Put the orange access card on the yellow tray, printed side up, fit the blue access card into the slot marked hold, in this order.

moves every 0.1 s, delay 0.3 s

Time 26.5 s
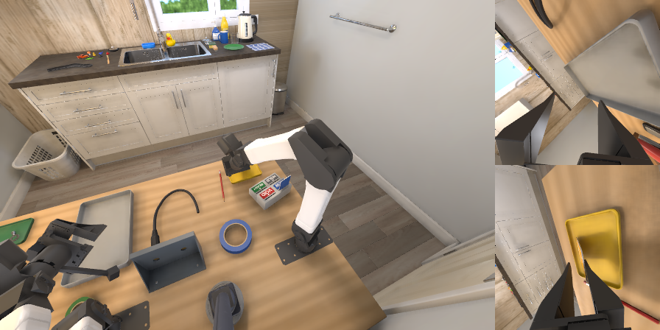C547 R490648393488581558530558425024 L382633304473548583441561446075

R517532464482500493500
R516523467
R513513470490500497500
R510505476494500498500
R506499482497500500500
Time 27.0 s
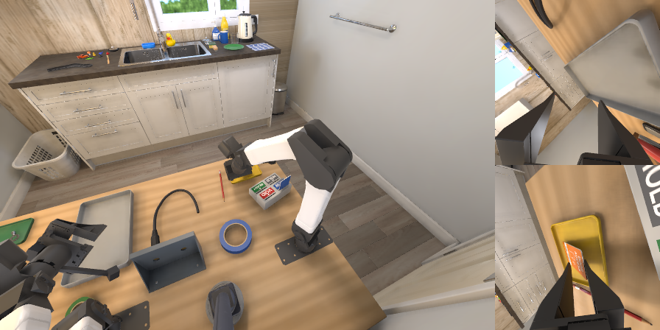C547 R493652387492587549532549419024 L382633304473548583441561446075

R503495488499500501500
hold
hold
hold
R505493491497498498500
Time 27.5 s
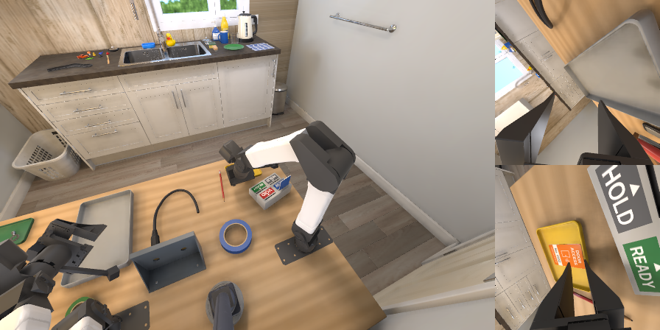C547 R496654382494589545533544417024 L382633304473548583441561446075

R510485489494496495500
R524473482487491490500
R537461476481487486504
R550448470475483485500
R563443462471481485500
R569444452468480487500
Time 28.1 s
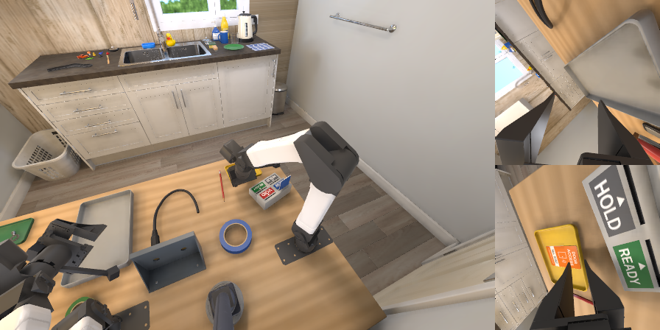C547 R499652380497591541537539415026 L382633304473548583441561446075

R570450444466479490500
R564463438465481493500
R556477437468484497503
R542488447475489499500
R528495462483494501500
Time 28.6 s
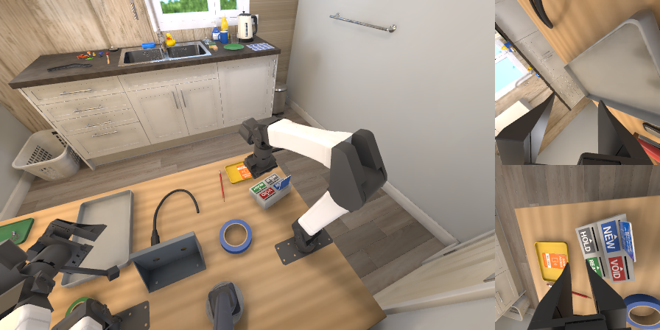C547 R518633372505598518552513416028 L382633304473548583441561446075

R515498476
hold
hold
R502503492
hold
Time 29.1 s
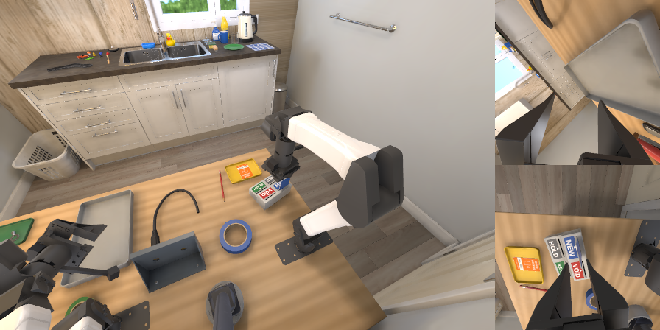C547 R532628360506600498558494419031 L382633304473548583441561446075

hold
R499506501500500502500
R496511507503501503495
R494523509503502503500
R493534510503503503488
R495540506501503502500
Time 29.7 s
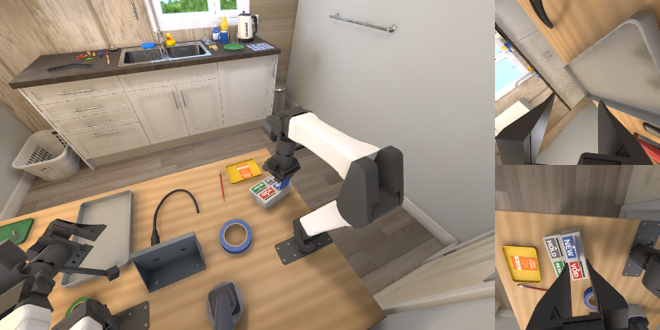C547 R532629359506600496560493420031 L382633304473548583441561446075

R498541503499504501497
R499533499498503501500
R500523497498503501500
R500514498499503501500
hold
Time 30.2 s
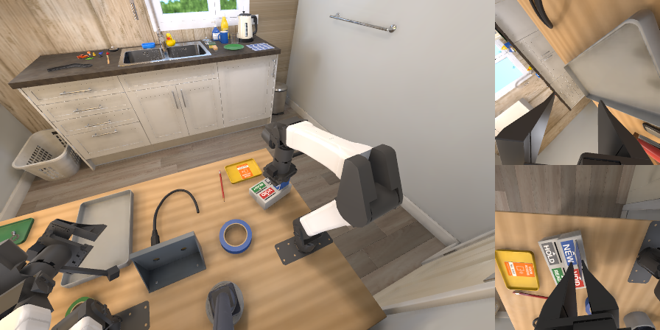C547 R532638360506600496559493419016 L382633304473548583441561446075

hold
R500506499499502501484
hold
hold
hold
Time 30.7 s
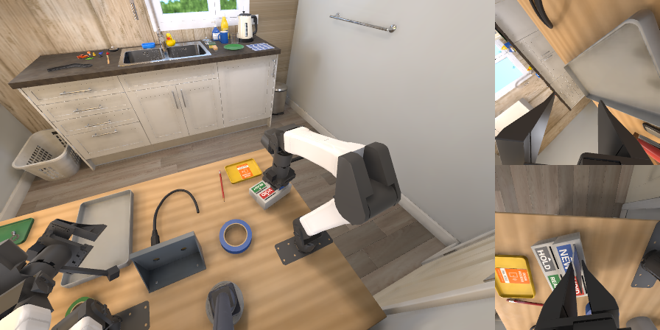C547 R532642359506600495558492419016 L382633304473548583441561446075

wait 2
R501497496498501501500
R501488495498500501500
R502477494498499501500
R501467496
R496463503
R489466511501501502500
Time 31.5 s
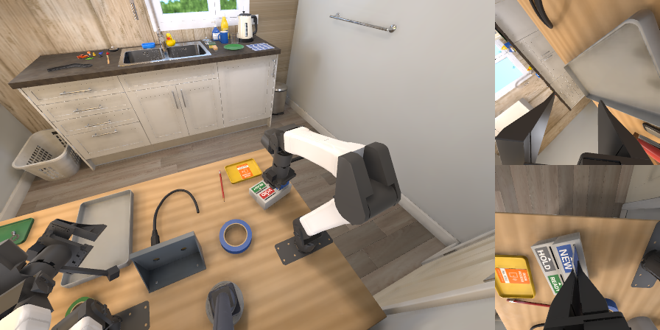C547 R532642359506600495558492419001 L382633304473548583441561446075

R479477525503501503500
R470490537504501503500
R470505534502500502500
R475516527501500501500
R484520516500500501500
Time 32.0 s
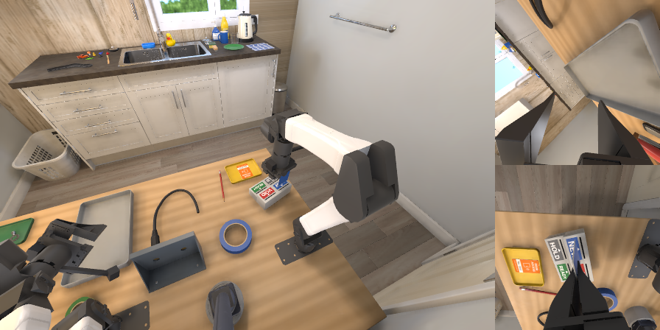C547 R529631363505600497559494419001 L382633304473548583441561446075

R492519507499501501500
R496515501
R499513497
R499511496498501500500
hold
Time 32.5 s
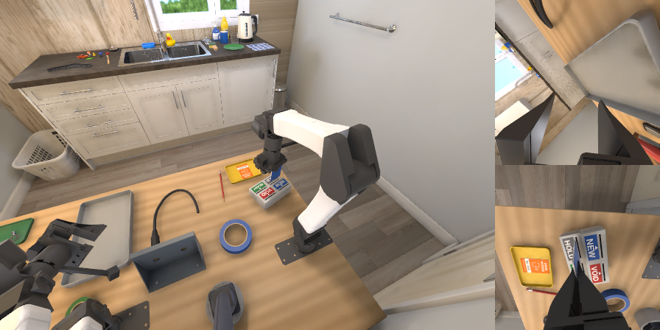C547 R524635370505600496559494420001 L382633304473548583441561446075

R498506499
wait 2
R499506500499500500500
R500507501500499499500
R500509501500498498500
R500511500
R500513499
R499514500
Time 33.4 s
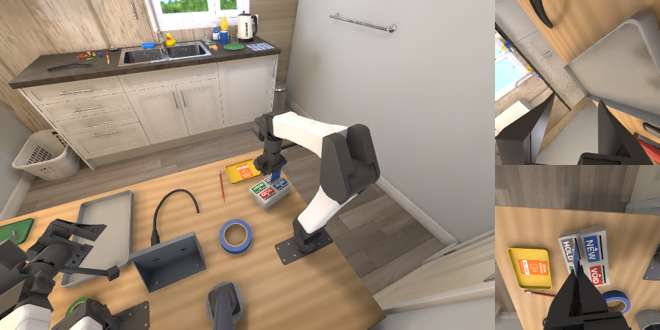C547 R524637370506600496559493420001 L382633304473548583441561446075

R499513500
R500511501
R500509500499499498500
hold
hold
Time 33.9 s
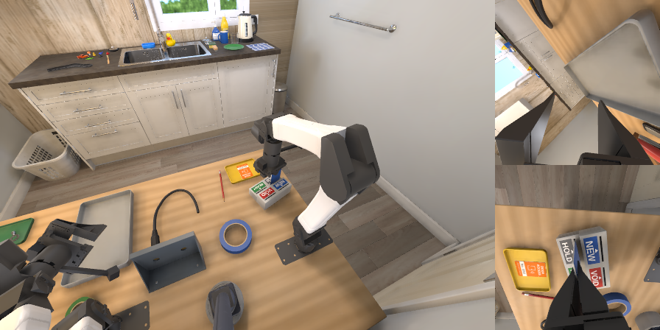C547 R524639369506600496560493420001 L382633304473548583441561446075

hold
R499508503501498499500
R499512506502498499500
R499519505502497499500
R500524504501497498500
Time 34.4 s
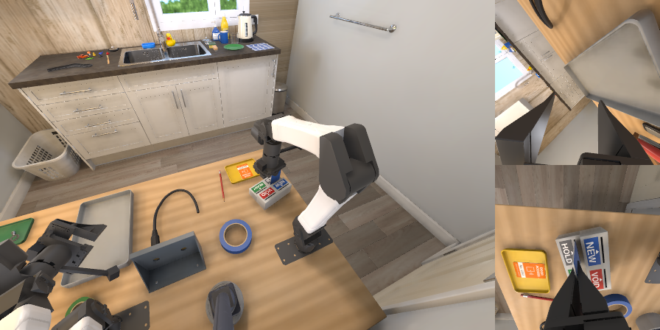C547 R524640369507600495560492420001 L382633304473548583441561446075

R500523503
R501520502500497497500
hold
R501509501500498498500
hold
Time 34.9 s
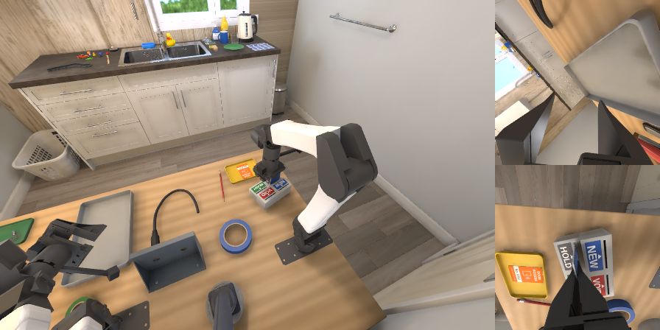C547 R524645369507600495560492421001 L382633304473548583441561446075

R501507501
R501507501500498498531
R501505501
R502503500
R503501498499498497500
R504497496498498497506
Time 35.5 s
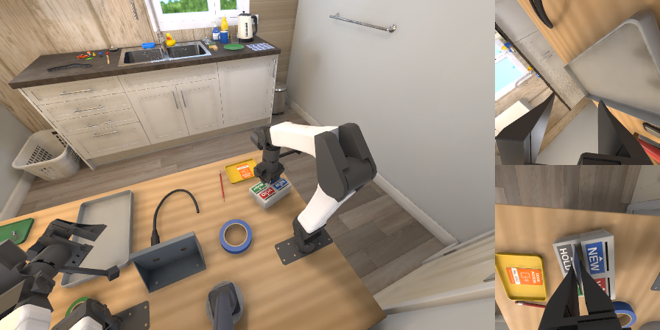C547 R524646369507600496560492421021 L382633304473548583441561446075

R506484496
R506468497498499497508
R504451502503500498500
R500439509511501500500
R500441511522502504500
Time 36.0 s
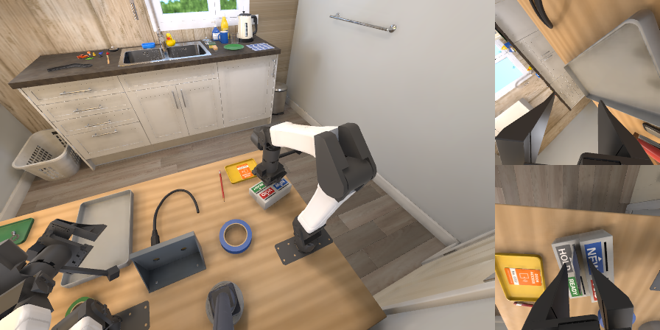C547 R524646368508599494561490421046 L382633304473548583441561446075

R501448509532503506504
R503455503537502508500
R504461499537502509500
R505473495529501507500
R504483496520501505500
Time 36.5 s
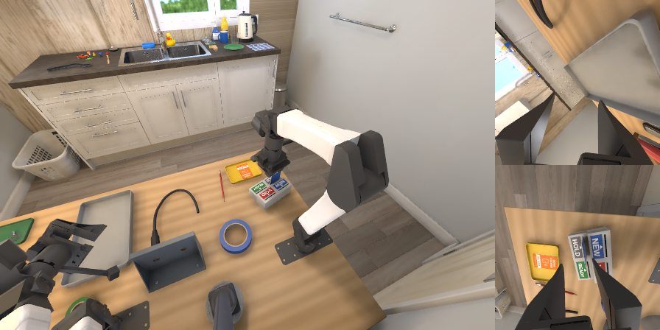C547 R523629372503599512560508421050 L382633304473548583441561446075

R502492499512501502500
hold
hold
hold
hold
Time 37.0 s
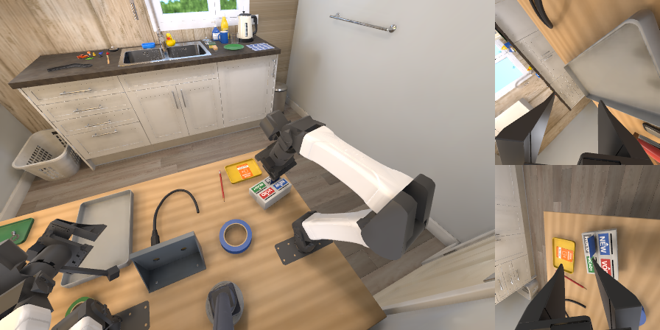C547 R525620369494592539559535427050 L382633304473548583441561446075

hold
hold
hold
hold
hold
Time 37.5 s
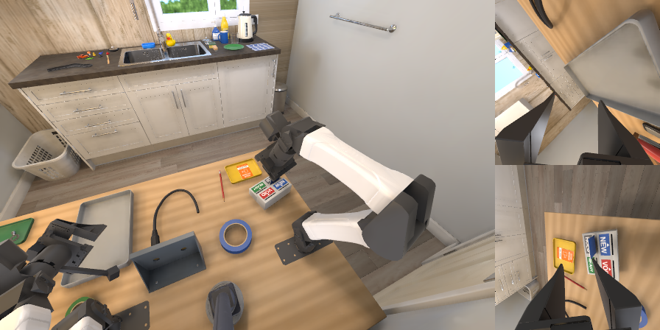C547 R525620369494591540559536427050 L382633304473548583441561446075

hold
hold
hold
hold
hold
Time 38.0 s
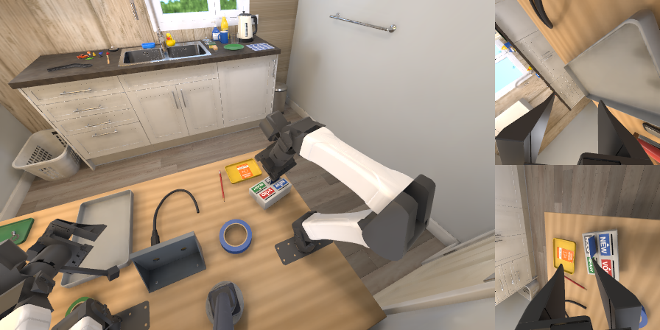C547 R525620369494591540559536427050 L382633304473548583441561446075

done
